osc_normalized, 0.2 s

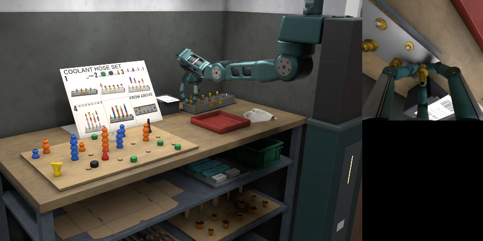R 697 -77 60, 0 -1 -100, -25 97 -1, 20, tips 0 -19 152, 16 9 151, -16 9 151. Base. Camera -666 1162 548, 72 -62 -31, -65 -76 2

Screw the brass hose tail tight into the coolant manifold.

[0.000, 0.000, 0.000, 0.002, 0.010, 0.008, 0.93, 0.000, -0.041, 0.034, 0.044, 0.025, 0.044, -0.041, 0.023, 0.046, 0.000, 0.000, 0.000]
